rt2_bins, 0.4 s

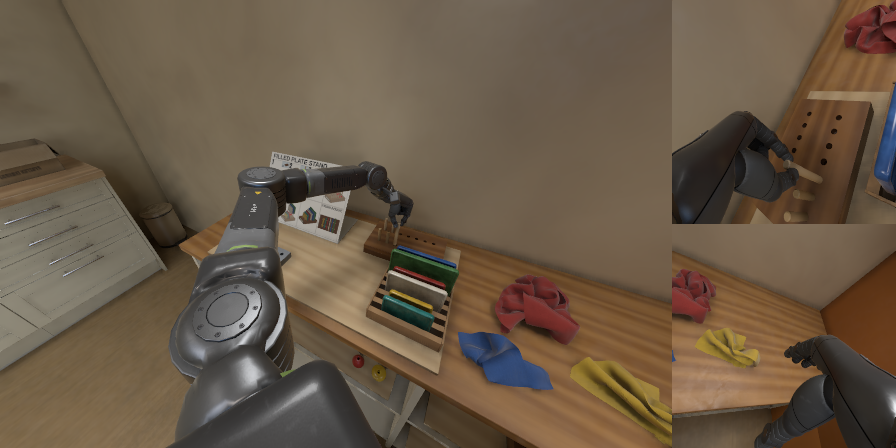R 503 -189 312, 0 0 -100, 100 0 0, 96, tips 15 -12 123, 21 106 124, 4 106 125, -13 107 122, -28 104 102. L 537 506 156, 6 -1 -100, -98 18 -6, 1, tips 17 -34 124, 18 -56 126, 7 -45 62, -10 -43 56, -22 -42 51. Base. Head 60 36. Camera 46 77 612, 40 70 -59, 86 -51 -2

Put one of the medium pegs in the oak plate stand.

0 128 128 128 128 128 128 0 128 128 128 128 128 128 128 128 128 128 128 128 128 128 128 129 129 126 131 120 128 254 128 128 128 128 128 128 128 128 128 128 128 128 128 128 128 128 128 128 128 128
